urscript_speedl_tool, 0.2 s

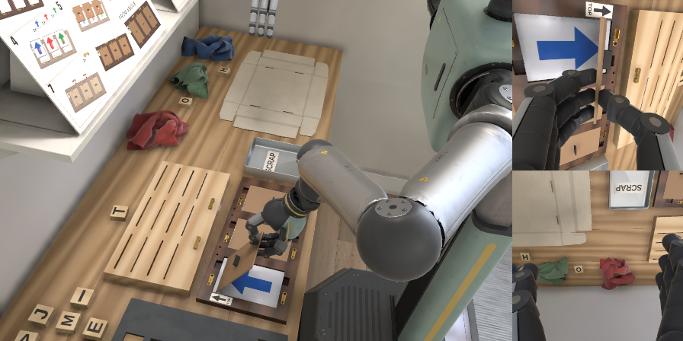R 67 555 1195, 0 100 0, -15 0 -99, 126, tips 0 -75 145, 23 74 147, 0 74 147, -23 74 147. L 69 823 650, -42 90 8, -88 -43 22, 0, tips 0 8 144, 23 -8 146, 0 -8 146, -23 -7 146. Base. Camera 963, 5 68 73, 100 -8 0

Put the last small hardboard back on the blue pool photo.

speedl(in_tool([0.000, 0.000, 0.000, 0.00, 0.00, 0.00]), a=5) # right
rq_move(0) # right
set_thumb([0.000, 0.000, 0.000]) # right
set_index([0.000, 0.000, 0.000]) # right
set_middle([0.000, 0.000, 0.000]) # right
set_ring([0.000, 0.000, 0.000]) # right
speedl(in_tool([0.000, -0.025, 0.011, 0.00, -0.04, -0.02]), a=5) # left
rq_move(255) # left
set_thumb([0.000, 0.039, 0.013]) # left
set_index([0.000, -0.041, 0.017]) # left
set_middle([0.000, -0.031, 0.012]) # left
set_ring([0.000, -0.036, 0.014]) # left
set_base([0.000, 0.000, 0.00])
